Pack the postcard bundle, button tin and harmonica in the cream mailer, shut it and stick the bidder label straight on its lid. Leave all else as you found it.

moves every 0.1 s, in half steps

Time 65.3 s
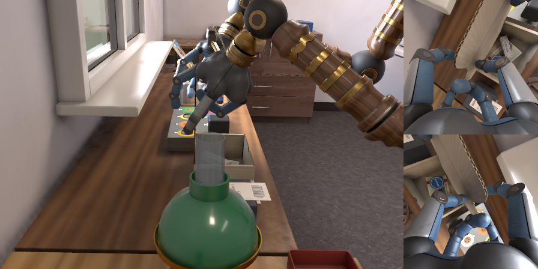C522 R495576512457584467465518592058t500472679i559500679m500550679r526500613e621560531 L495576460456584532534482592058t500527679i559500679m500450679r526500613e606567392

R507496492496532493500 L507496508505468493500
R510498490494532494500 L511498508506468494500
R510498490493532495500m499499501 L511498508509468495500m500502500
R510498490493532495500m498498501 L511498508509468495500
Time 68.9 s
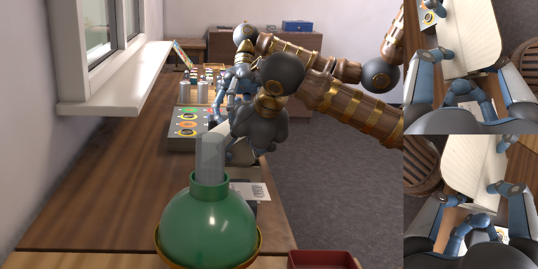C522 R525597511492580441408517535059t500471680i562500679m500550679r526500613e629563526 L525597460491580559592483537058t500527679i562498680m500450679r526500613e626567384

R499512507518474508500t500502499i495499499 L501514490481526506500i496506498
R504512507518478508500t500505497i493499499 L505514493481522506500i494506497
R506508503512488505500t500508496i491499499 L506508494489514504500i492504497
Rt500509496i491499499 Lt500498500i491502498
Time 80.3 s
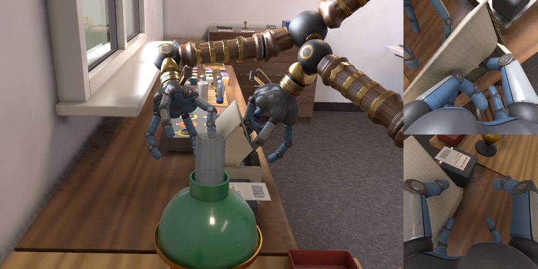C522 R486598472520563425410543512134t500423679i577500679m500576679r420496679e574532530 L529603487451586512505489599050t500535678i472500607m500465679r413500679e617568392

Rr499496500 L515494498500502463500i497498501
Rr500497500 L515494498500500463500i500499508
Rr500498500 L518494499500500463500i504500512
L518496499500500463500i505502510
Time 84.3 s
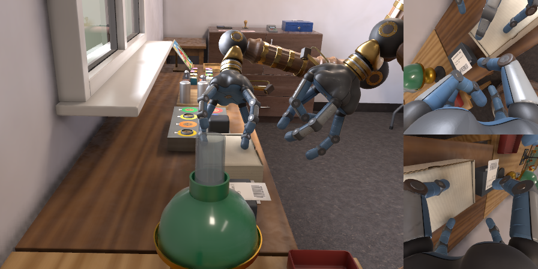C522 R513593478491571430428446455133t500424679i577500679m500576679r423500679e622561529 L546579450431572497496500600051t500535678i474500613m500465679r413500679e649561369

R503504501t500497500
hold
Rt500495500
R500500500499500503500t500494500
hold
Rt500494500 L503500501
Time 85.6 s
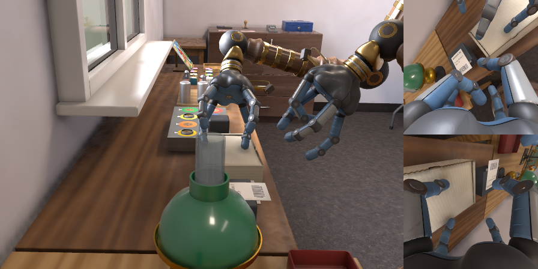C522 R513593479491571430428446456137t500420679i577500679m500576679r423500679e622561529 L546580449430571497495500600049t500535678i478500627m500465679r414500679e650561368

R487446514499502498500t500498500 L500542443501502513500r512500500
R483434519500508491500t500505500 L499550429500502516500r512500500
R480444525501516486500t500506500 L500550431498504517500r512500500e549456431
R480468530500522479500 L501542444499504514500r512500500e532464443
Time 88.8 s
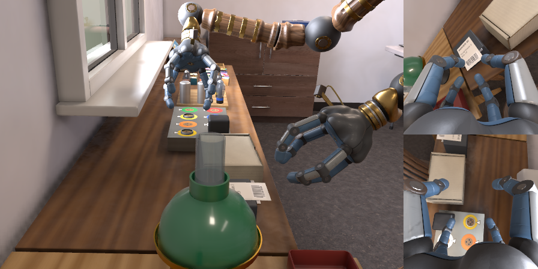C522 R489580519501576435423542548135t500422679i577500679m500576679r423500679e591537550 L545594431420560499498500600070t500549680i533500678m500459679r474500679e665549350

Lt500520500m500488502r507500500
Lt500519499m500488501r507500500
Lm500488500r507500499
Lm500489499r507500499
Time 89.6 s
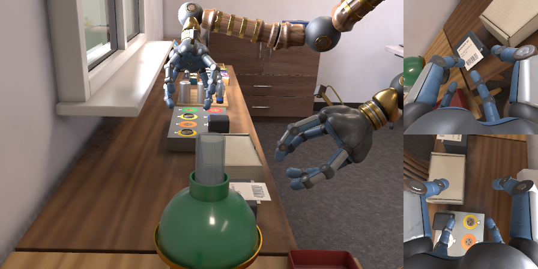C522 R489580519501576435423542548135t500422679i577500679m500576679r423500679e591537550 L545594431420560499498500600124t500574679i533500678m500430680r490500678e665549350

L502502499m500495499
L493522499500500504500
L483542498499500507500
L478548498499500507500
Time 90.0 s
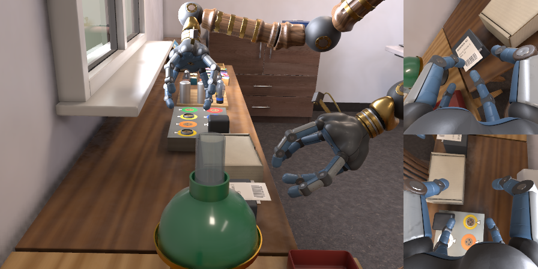C522 R489580519501576435423542548135t500422679i577500679m500576679r423500679e591537550 L543599431419558498498501600129t500574679i533500678m500425679r490500679e664549351

L479548500501500506500
L480542497
L480534497e481512506
L478520498
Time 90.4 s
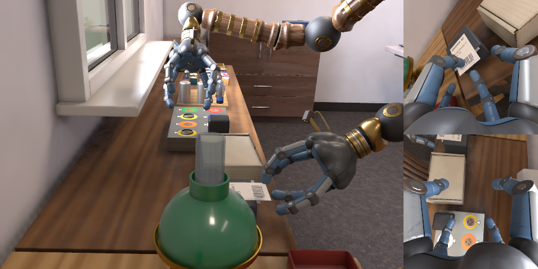C522 R489580519501576435423542548135t500422679i577500679m500576679r423500679e591537550 L538608431417556498498500600129t500574679i533500678m500425679r490500679e661551353

L477508499
L478500498
L481496499
L490490499
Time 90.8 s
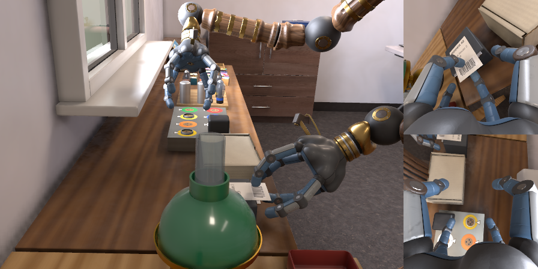C522 R489580519501576435423542548135t500422679i577500679m500576679r423500679e591537550 L532609431417556498498500600129t500574679i533500678m500425679r490500679e659553354

L496486497
hold
L502496499
hold
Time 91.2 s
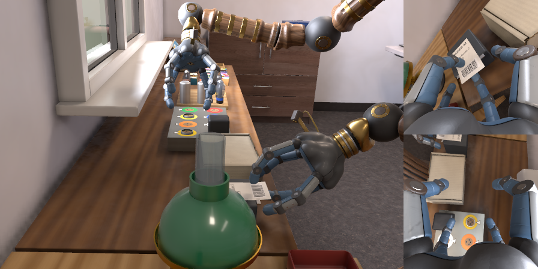C522 R489580519501576435423542548135t500422679i577500679m500576679r423500679e591537550 L532607431417556498498500600129t500574679i533500678m500425679r490500679e659553355

hold
Li493500501r503500499
hold
Li493500500
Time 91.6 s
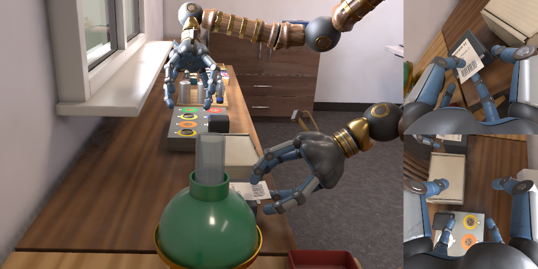C522 R489580519501576435423542548135t500422679i577500679m500576679r423500679e591537550 L532607431417556498498500600129t500574679i528500680m500425679r492500678e659553355

Li493500500r501500499
Li493500500
Li493500500
Li493499500
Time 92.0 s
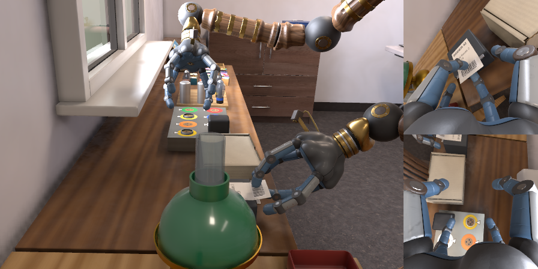C522 R489580519501576435423542548135t500422679i577500679m500576679r423500679e591537550 L532607431417556498498500600129t500574679i521501680m500425679r493500677e659553355

Li493499499
Li493500499
Li491500498
hold
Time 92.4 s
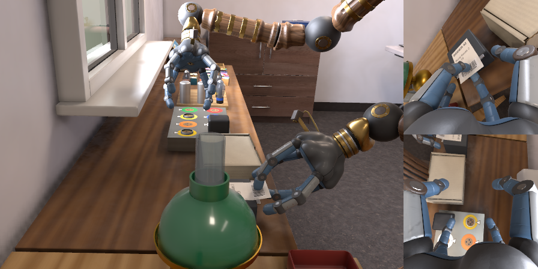C522 R489580519501576435423542548135t500422679i577500679m500576679r423500679e591537550 L532607431417556498498500600129t500574679i513500679m500425679r492500677e659553355

Li490500497
L501498497i489500495
L499488498i487501493r503500498
L499478498i485500491r506500497
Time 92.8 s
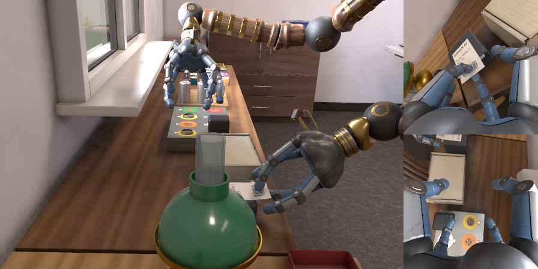C522 R489580519501576435423542548135t500422679i577500679m500576679r423500679e591537550 L532606431417556498498500600129t500574679i508500679m500425679r490500679e659553354

L500474500501500497500r508499496
L502470499i491500494r511499494
L502460499499500498500i494500495r514499492e494502497
L502450499499500498500i496500497r515499491e491502496
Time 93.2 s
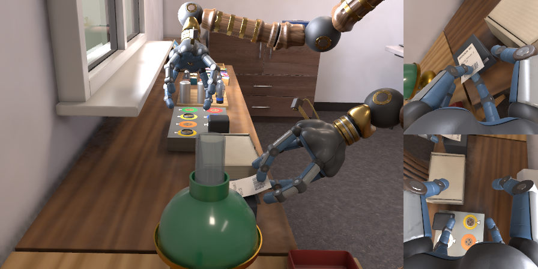C522 R489580519501576435423542548135t500422679i577500679m500576679r423500679e591537550 L531599431418557498498500600129t500574679i506500677m500425679r491500678e658553354

L502442499501500497500e494504501
L506436499500500496500e496504505
L512426500500500496500e493506508
L511422508500500496500e487510514
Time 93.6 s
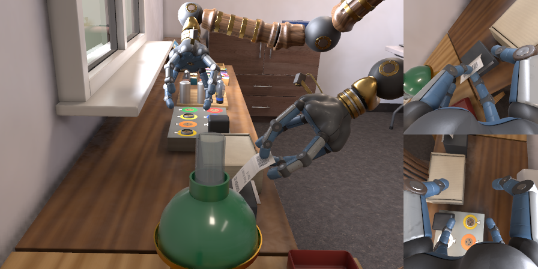C522 R489580519501576435423542548135t500422679i577500679m500576679r423500679e591537550 L533585431420560499499500600129t500574679i508500677m500425679r492499678e658554354

L496446539503502501500e470522528
L480478571505502509500e453530543
L467508585505502513500e447532548
L464528587505502513500e445530549
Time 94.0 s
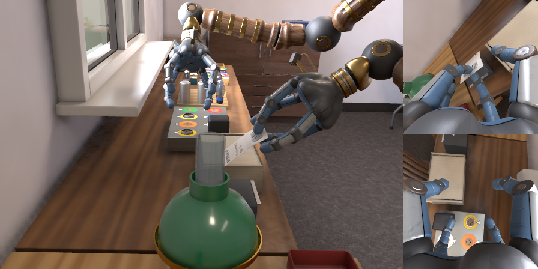C522 R489580519501576435423542548135t500422679i577500679m500576679r423500679e591537550 L529579444417556502500497600129t500574679i508500677m500425679r492499678e649559362

L465532589506502510500
L468520589
L481484584499500494500
L492454580496496484500
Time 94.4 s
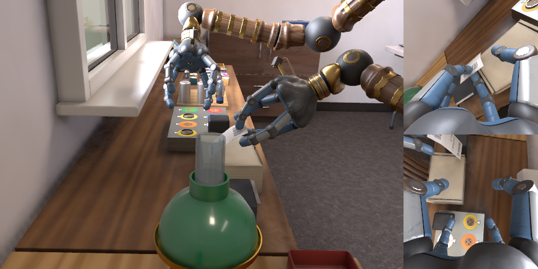C522 R489580519501576435423542548135t500422679i577500679m500576679r423500679e591538550 L522581464416554502500496600129t500574679i508500677m500425679r492499678e634566376

L490470584495496482500
L483500588497496486500
L484510573499496489500
L489506554500498491500
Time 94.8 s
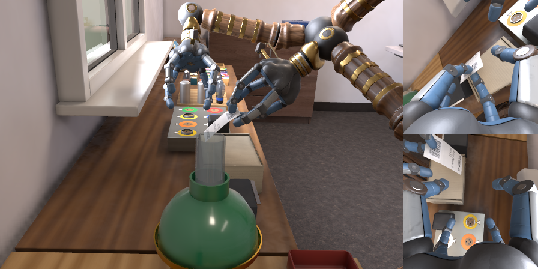C522 R489581519501576435423542548135t500422679i577500679m500576679r423500679e591538550 L519579483422562497496500600129t500574679i508500677m500425679r492499678e613568394

L497502527499500494500
L501498506
hold
hold
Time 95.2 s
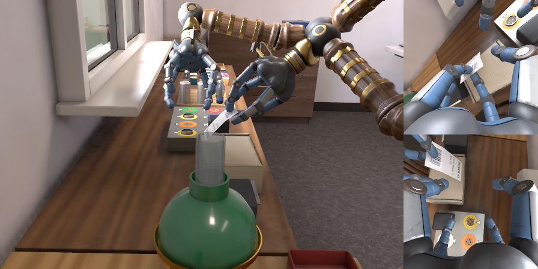C522 R489580519501576435423542548135t500422679i577500679m500576679r423500679e591538550 L518580487423564496495501600129t500574679i508500677m500425679r492499678e609567397

L501500497
hold
L501500497
L501500497
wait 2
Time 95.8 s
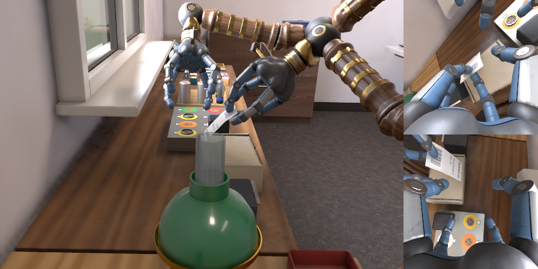C522 R489580519501576435423542548135t500422679i577500679m500576679r423500679e591538550 L518580486424564496496501600129t500574679i508500677m500425679r492499678e609567397

L502522499501500497500
L504542500502500495500
L512544498501500493500
R503498494 L520538498500500488500
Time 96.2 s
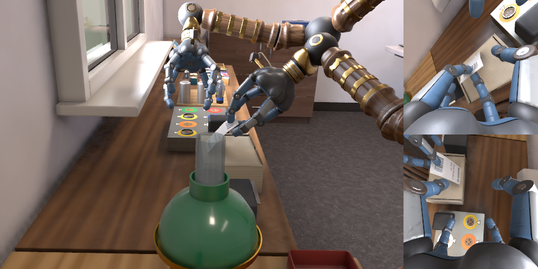C522 R489580519501576435423542548135t500422679i577500679m500576679r423500679e591538550 L520588487427568496495501600129t500574679i508500677m500425679r492499678e610567396

R506502469 L522534499501500486500
R509508442 L521534497501500486500
R510510423 L517532497501500486500
R512510415 L511530499503500485500
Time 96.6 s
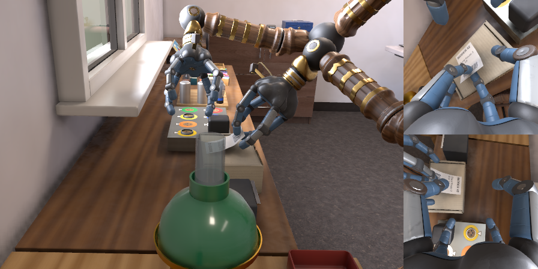C522 R490582506501576436423542548135t500422679i577500679m500576679r423500679e593541546 L524596487435576497495500600129t500574679i508500677m500425679r492499678e611568396

R513510417e509518472 L506528499502500483500
R513512421e510518476 L503526498500500484500
R518514426e512520473 L503516498501500490500
R522516433e517522472
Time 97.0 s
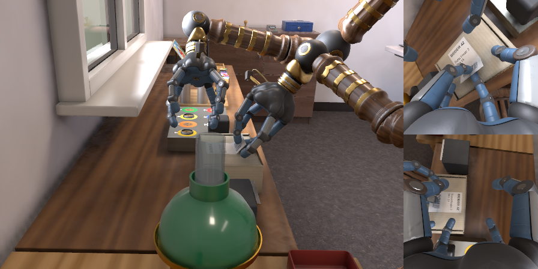C522 R494586489501577436423542548135t500422679i577500679m500576679r423500679e596546539 L525601487442581497495500600129t500574679i508499677m500425679r492499678e609568397

R527518441e520520475
R530518447
R530518451
R525520459
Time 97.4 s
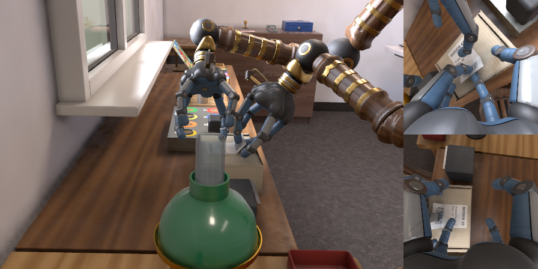C522 R500590478501576436423541548135t500422679i577500679m500576679r423500679e601551533 L525601487442581497495500600129t500574679i508499677m500425679r492499678e609567397

R518518474
R510518490500500500500
R506516499
R507514501
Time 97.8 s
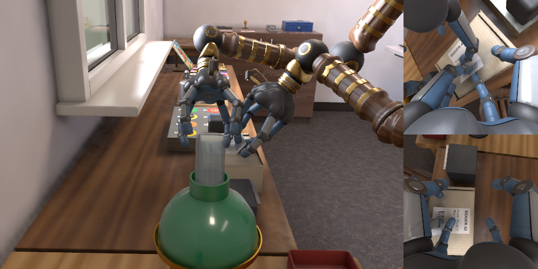C522 R502594476501577436423541549135t500422679i577500679m500576679r425499678e604553531 L525601487442581497495500600129t500574679i508499677m500425679r492499678e609567397

R505512497
hold
Rr493503501
Rr492503501
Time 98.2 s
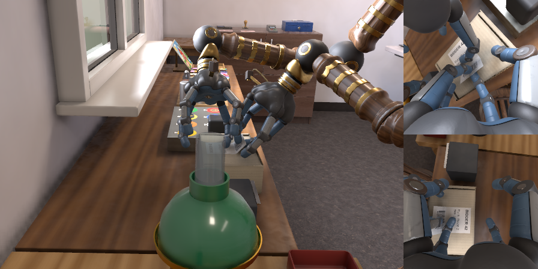C522 R502594476502577437423542549135t500422679i577500679m500576679r428498678e604553531 L525601487442581497495500600129t500574679i508499677m500425679r492499678e609567397

Rr491504501
Rr490504501
Rr489504501
Rr488505501 L502496499
Rr487505501
Rr486505501
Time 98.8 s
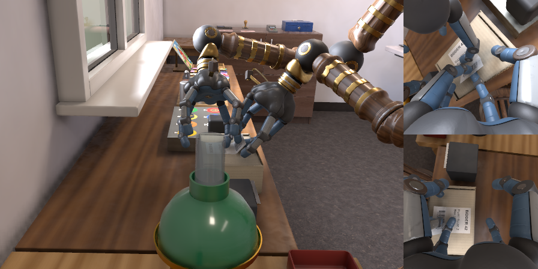C522 R502594476502577437423542549135t500422679i577500679m500576679r427498678e604553531 L525601487442581497495500600129t500574679i508499677m500425679r492499678e609567397

hold
Rr485506501
Rr484506501 Li507500501r493500501
hold
Rr483506501 Li507500501r493500501
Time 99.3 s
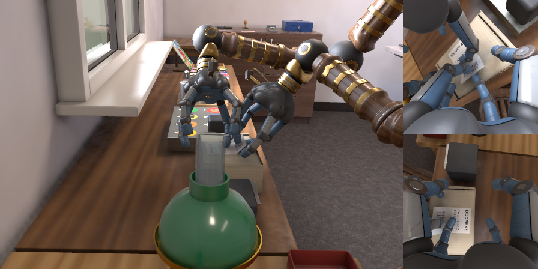C522 R502594476502577437423542549135t500422679i577500679m500576679r427499679e603553531 L525601487442581497495500600129t500574679i512499678m500425679r488499678e609567397

Rr482506500 Li507500500r493500500
Rr481507500 Li503500500r495500500
Li501500500r499500499
Rr480507500 Li499500500r505500498
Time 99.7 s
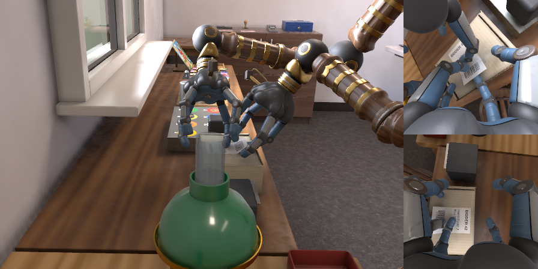C522 R502594476502577437424542549135t500422679i577500679m500576679r426499679e603553531 L525601487442581497495500600129t500574679i517499678m500425679r481499679e609567397

Rr479507499 L503498498r511500496
Lr509500497
Rr478507499 Lr508500498
Lr507500499
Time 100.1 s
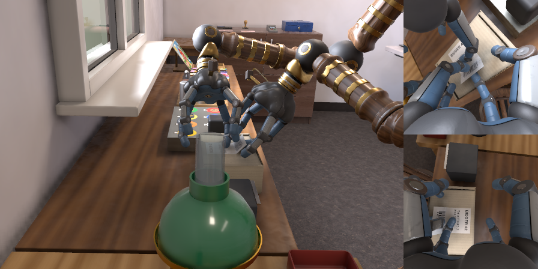C522 R502594476502577437424542549135t500422679i577500679m500576679r426499679e603553531 L525601487442581497495500600129t500574679i516499678m500425679r490499677e609567397

Rr477507498 Lr503499500
Rr476507498 Lr498499501
L502498499r492499502
R501510497r475508498 L506498499r493499501
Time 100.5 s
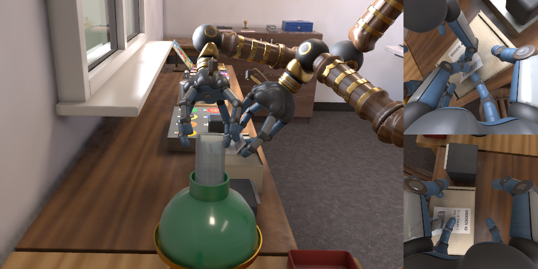C522 R502594476502577437424542549135t500422679i577500679m500576679r426500679e603553531 L525601487442581497495500600129t500574679i516499678m500425679r490499678e609567397

R499510498 L509498500r493499501
Rr475508498 L511498499r494499500
R499510498r475509497 L513498499r498499499
L513496499r503498497
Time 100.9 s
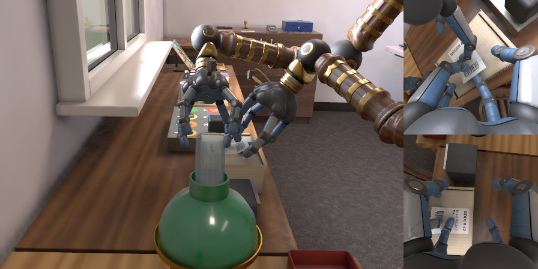C522 R501594476502577437424543549135t500422679i577500679m500576679r421496679e602552531 L527601487442581498495500600129t500574679i516499678m500425679r482500679e610567396

R499510498r479512498 L511496499r509498496
R497510499r481513498 L513498499r511498496
R497510499r482514498 L513496499r509497498
Rr483515498 L513494499r509497497
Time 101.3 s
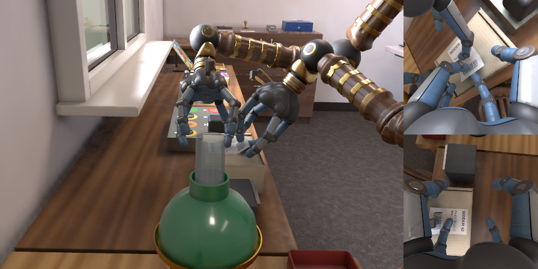C522 R500594476503577437424543549134t500422679i577500679m500576679r418495678e601552531 L528601487442581497495500600129t500574679i516499678m500425679r489499678e611567396

R500510500r485516499 L518494499
Rr486516499 L523496501r504497497
Rr487517499 L521496500r499499499
Rr488518499 L507498501r493502502
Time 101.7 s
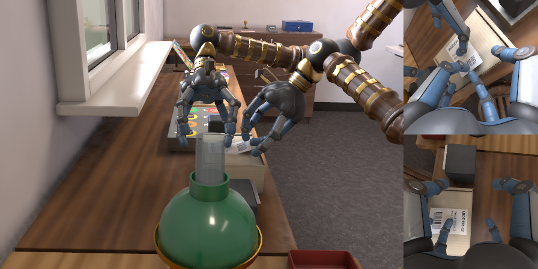C522 R500593476503577437425543550134t500422679i577500679m500576679r417496678e601552531 L532600487442581498495500600129t500574679i516499678m500425679r494497675e612568395

Rr489519499 Li501500501r493503503
Rr490520499 L500500500r494502503
Rr491521499
Rr492521499
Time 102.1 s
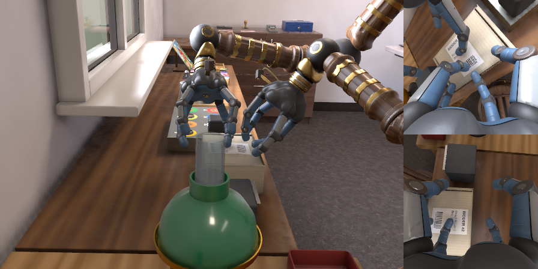C522 R500594476503577437425544550134t500422679i577500679m500576679r418496679e601552532 L532601487442581497495500600129t500574679i517499679m500425679r486499679e612568395

R500508500r492522499 L503496498t500484499i519501502m500517500r481501502
R508498502498500508500r493522499 L520484491499502503500t500489500i540501501m500511500r452501500
R514486504498502508500r494522499 L535470480499504507500t500498500i546500500m500502500r456500500
R495484503498502508500 L534464463499504510500t500511500i542500499m500490500r457500499
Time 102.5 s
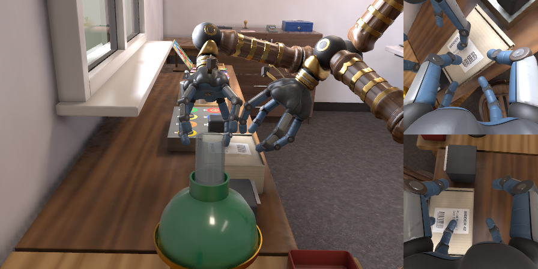C522 R502592476501577437425543551134t500422679i577500679m500576679r419511679e604553531 L536597485440580498497500600109t500564679i549500680m500435679r450500680e615568393

R471488502r495511499 L523462446500502509500m500490500r475500499
R468500500r498505499 L502466430t500506500
R477512499r501500500 L485470417499500503500
R489518497r502498500 L478470412497500504500
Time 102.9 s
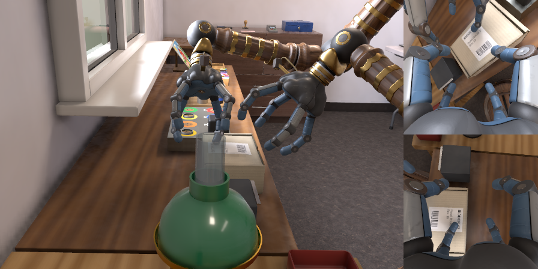C522 R496591477500577437425542551134t500422679i577500679m500576679r416515678e599550532 L537589471437577500499499600128t500574679i574500679m500426679r426500679e627567383

R498520497497500504500r503499500 L478470412
R502518495r503499501 L478472412499498503500
Rr501499501 L479472413499498503500e537490463
Rr501499502 L480472415
